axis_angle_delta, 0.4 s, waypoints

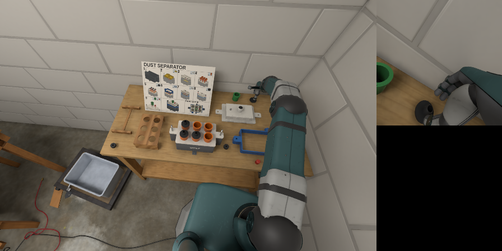R 824 34 58, 0 0 -100, 100 3 0, 42, tips 15 18 124, 21 75 125, 5 75 125. Base. Head 21 58. Camera 5 197 826, 49 19 -85, 35 -94 0

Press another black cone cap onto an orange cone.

position: 0.1 0.1 -1.0; rotation: -0.14 -0.99 0.09 0.3; gripper: 3.6; thumb: 0.0 0.6 0.0; index: 0.0 -0.5 0.0; middle: 0.0 -0.5 0.0
base: 0.0 0.0 0.0
